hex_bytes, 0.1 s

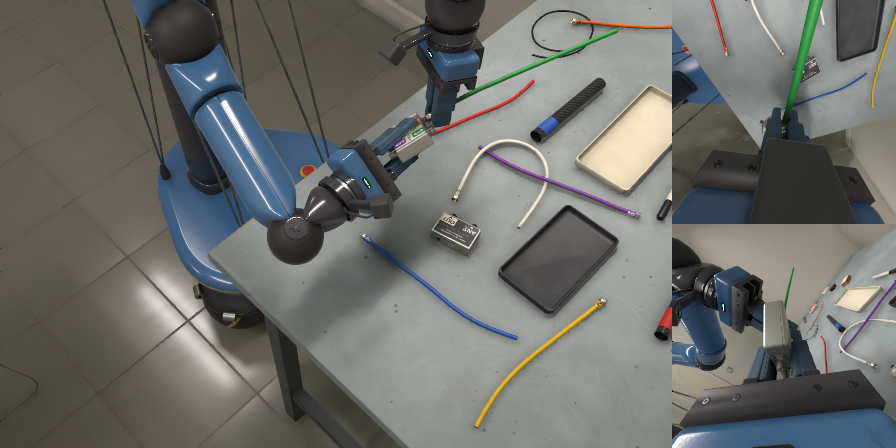R 100 708 631, 73 -12 68, 54 71 -45, 24. L 140 710 674, -2 99 -12, 28 -11 -95, 10. Base. Camera 932, -1 83 56, 100 1 0

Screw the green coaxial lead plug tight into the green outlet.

800800800800800800FDA800800800800800800C5A800800800
